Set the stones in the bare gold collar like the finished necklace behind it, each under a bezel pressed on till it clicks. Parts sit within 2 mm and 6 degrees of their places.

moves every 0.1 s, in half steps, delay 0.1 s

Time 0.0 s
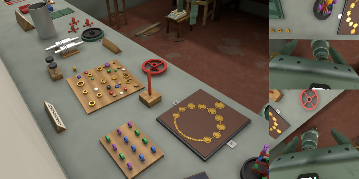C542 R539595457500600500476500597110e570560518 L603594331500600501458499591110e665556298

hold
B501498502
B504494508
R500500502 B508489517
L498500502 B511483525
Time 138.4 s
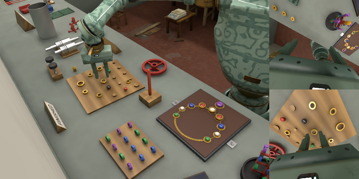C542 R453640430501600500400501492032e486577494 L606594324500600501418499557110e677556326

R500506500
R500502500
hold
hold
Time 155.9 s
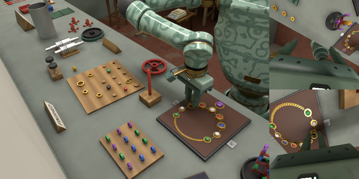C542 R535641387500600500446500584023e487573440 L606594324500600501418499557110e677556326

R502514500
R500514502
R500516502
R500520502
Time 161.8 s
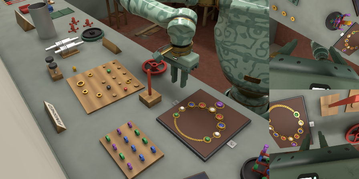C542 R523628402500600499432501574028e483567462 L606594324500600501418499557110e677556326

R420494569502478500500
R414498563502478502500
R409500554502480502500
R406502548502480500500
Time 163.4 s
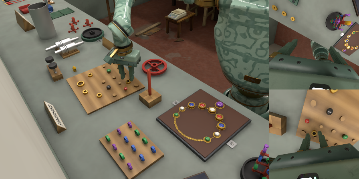C542 R479642427500600500407500537028e488576498 L606594324500600501418499557110e677556326

hold
R502508502
R502514502
R500516502
R500514502
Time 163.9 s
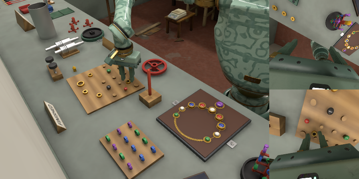C542 R479643427500600500407500537028e488577498 L606594324500600501418499557110e677556326

R502510500
R500506500
hold
hold
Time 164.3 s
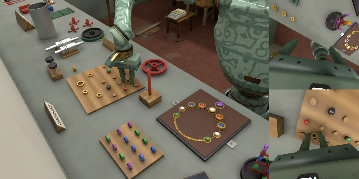C542 R479646427500600500407500537028e487577497 L606594324500600501418499557110e677556326

hold
R502500500500500500472
hold
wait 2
R500494502
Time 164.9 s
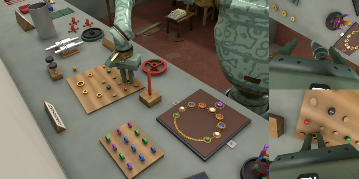C542 R479646427500600500407500537019e487577497 L606594324500600501418499557110e677556326

R500482502
R504464500
R510446497
R527432491
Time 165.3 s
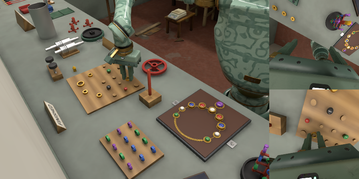C542 R479640427500600500407500538019e488576498 L606594324500600501418499557110e677556326

R548426481
R567432473
R580444467
R589462460
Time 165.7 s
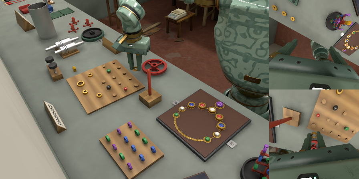C542 R490626423500600500407500538019e487574496 L606594324500600501418499557110e677556326

R594480456e483476436
R594492450
R591496446
R589500440
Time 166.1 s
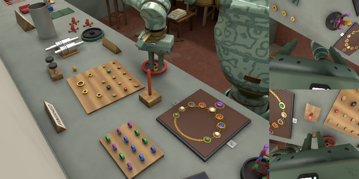C542 R509622413499600501407499538019e483569482 L606594324500600501418499557110e677556326

R584500433
R579500428
R573502422
R568504417
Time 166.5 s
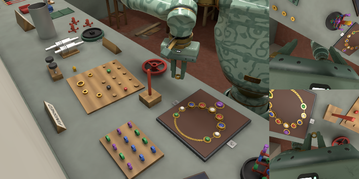C542 R526622399500600501407499538019e483565460 L606594324500600501418499557110e677556326

R560508412
R555512410
R549516407
R543520404
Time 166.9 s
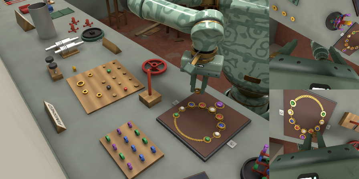C542 R540624378500600501407499538019e492564432 L606594324500600501418499557110e677556326

R539526404e550532417
R534534411e548538429
R527542423
R521544442
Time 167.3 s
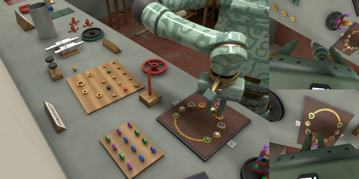C542 R546630361500600501407499538019e500569419 L606594324500600501418499557110e677556326

R512542469
R503534488
R498522496
R500512500
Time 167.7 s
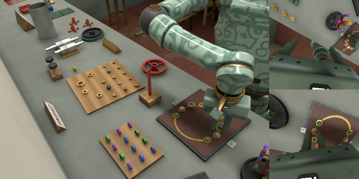C542 R549638355500600500407500538019e506576413 L606594324500600501418499557110e677556326

hold
R500502502
hold
hold
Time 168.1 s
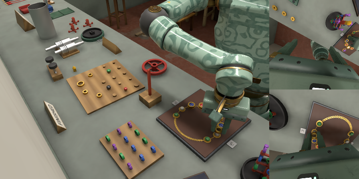C542 R548639355500600500407500537019e506576413 L606594324500600501418499557110e677556326

hold
R500506500
R498514502
R498518502
R500516502
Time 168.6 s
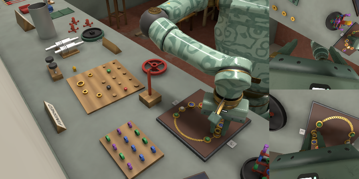C542 R548641355500600500407500537019e506577413 L606594324500600501418499557110e677556326

R500512500
R500512500
R500514502
R500518502
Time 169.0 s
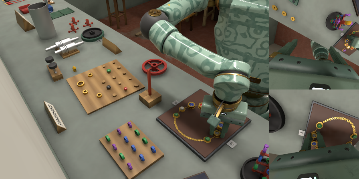C542 R548643355500600500407500538019e506579413 L606594324500600501418499557110e677556326

R500518502
R500520504
R500522504
hold
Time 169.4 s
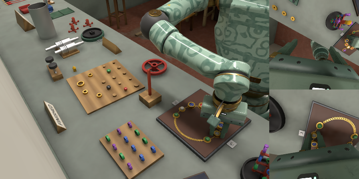C542 R548644355500600499407500538020e506579413 L606594324500600501418499557110e677556326

hold
hold
R500510502
R500504502
R500500502
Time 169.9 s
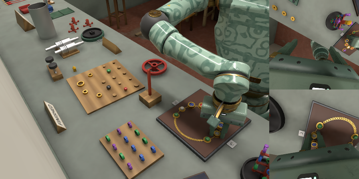C542 R548644355500600500407500538019e506580413 L606594324500600501418499557110e677556326

R500498502
R500496502
hold
hold
R500498502
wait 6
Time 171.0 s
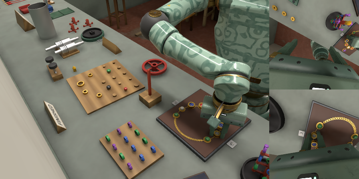C542 R548644355500600500407500538019e506579413 L606594324500600501418499557110e677556326

hold
R500498502500500500510
R500498502500500500509
hold
R502500500
R502498500
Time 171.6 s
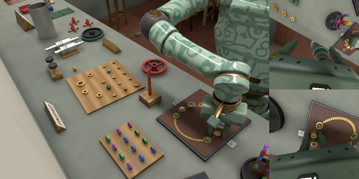C542 R548644355500600500407500538028e506579413 L606594324500600501418499557110e677556326

R500486502
R495472506
R478466516
R455466525
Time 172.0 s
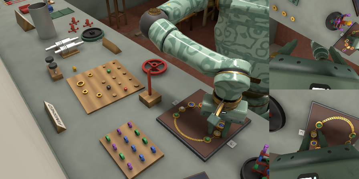C542 R548641355500600500407500538028e505577413 L606594324500600501418499557110e677556326

R431472538
R412478548
R405484556
R405486556
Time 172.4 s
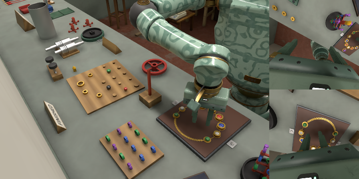C542 R534635363500600500407500538028e496574424 L606594324500600501418499557110e677556326

R405490554
R403492553
R403494555
R403496555
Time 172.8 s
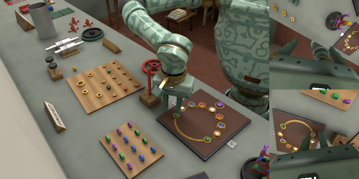C542 R514633374500600500407500537028e487573441 L606594324500600501418499557110e677556326

R405500554
R405500554
R405502556
R403502555
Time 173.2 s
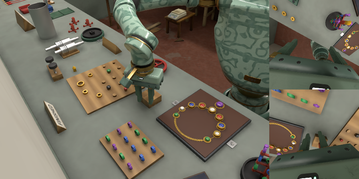C542 R493633385500600500407500537028e483574457 L606594324500600501418499557110e677556326

R405504554
R405506554
R405510554
R407512554
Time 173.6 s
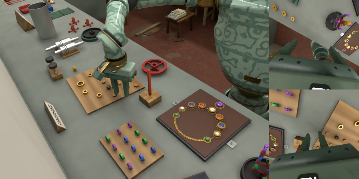C542 R472634397500600500407500537028e482576468 L606594324500600501418499557110e677556326

R416514549
R429516540
R455522525
R476524513
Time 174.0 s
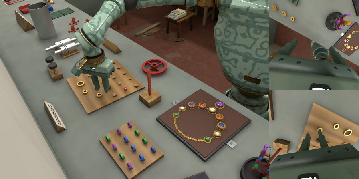C542 R454637407500600500407500537028e482578473 L606594324500600501418499557110e677556326

R491518505
R498512502
R502506500
R502502500
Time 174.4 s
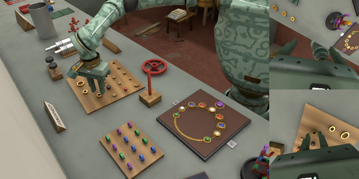C542 R451641409500600500407500538028e482580474 L606594324500600501418499557110e677556326

hold
hold
R500508500
R500516500
R500518500
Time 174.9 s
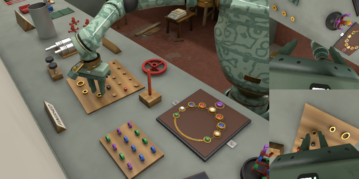C542 R451642409500600500407500538028e482580473 L606594324500600501418499557110e677556326

R500512500
R500508500
R502506500
hold
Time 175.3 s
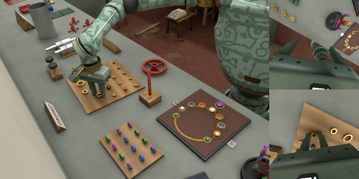C542 R451646408500600500407500538028e482582473 L606594324500600501418499557110e677556326

hold
hold
R500498500500500500471
hold
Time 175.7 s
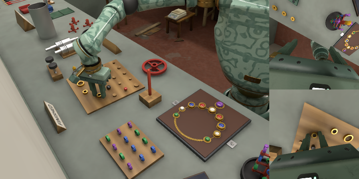C542 R451646408500600500407500538027e483582473 L606594324500600501418499557110e677556326

hold
hold
R500494502
R500482502
R504464498
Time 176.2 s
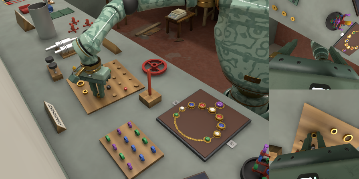C542 R451645409500600500407500538019e482581473 L606594324500600501418499557110e677556326

R511446493
R526434483500502500500
R544426471
R561430461500502498500
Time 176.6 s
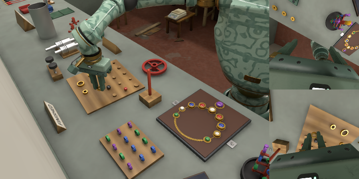C542 R454633406499600500408499538019e482578473 L606594324500600501418499557110e677556326

R572442454500504498500
R580456451
R588466450500502500500
R592476454500502500500
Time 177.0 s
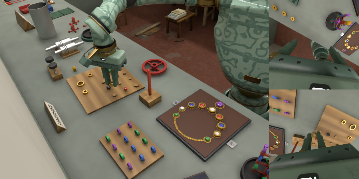C542 R470622396500600500408500540019e482573468 L606594324500600501418499557110e677556326

R595486459
R599494465500502498500
R602502469
R603510476498504498500
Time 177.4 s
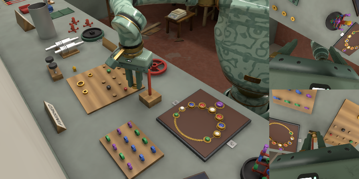C542 R491619388499600500409499542019e483569460 L606594324500600501418499557110e677556326

R603516484
R600524489500502500500
R598536491500502500500
R589546494
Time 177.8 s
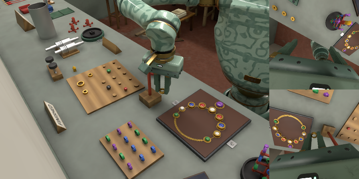C542 R512624384499600500410499544019e484569452 L606594324500600501418499557110e677556326

R573554496500502498500
R548554499
R524546501498502500500
R508532501498502500500
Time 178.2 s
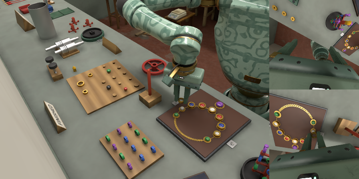C542 R526635384500600500411500545019e486573444 L606594324500600501418499557110e677556326

R502520500
R500510500
R500504502
hold
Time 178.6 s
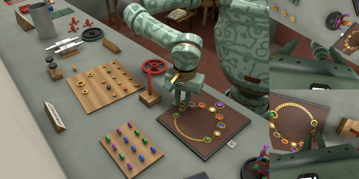C542 R526639384500600500411500545019e486576444 L606594324500600501418499557110e677556326

hold
R500500500
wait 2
R502506502
R504512502
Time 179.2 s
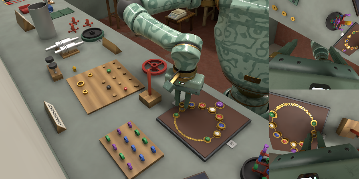C542 R526639384500600500411500545019e486576444 L606594324500600501418499557110e677556326

R504514500
R502514500
R502514500
R500514502
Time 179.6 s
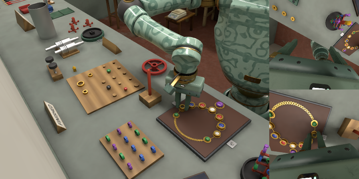C542 R527642384500600500411500545019e487578443 L606594324500600501418499557110e677556326

R500514502
R500518502
R500520502
R502522502
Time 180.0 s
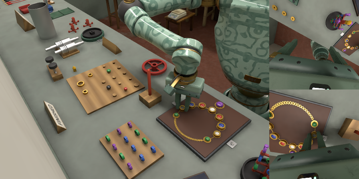C542 R527643384499600499411500545019e487579443 L606594324500600501418499557110e677556326

hold
hold
hold
R502510502
R502504502
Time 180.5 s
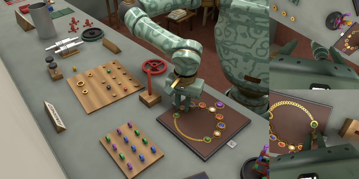C542 R527644384499600499411500545019e487579443 L606594324500600501418499557110e677556326

R502500502
R502498502
hold
hold
R502496500502500500510
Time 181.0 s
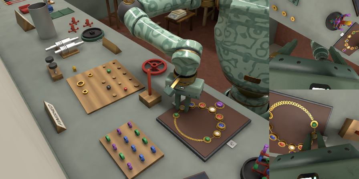C542 R527644384500600499411500545019e487579443 L606594324500600501418499557110e677556326

R502496500502500500509
hold
R500500502
R500494502
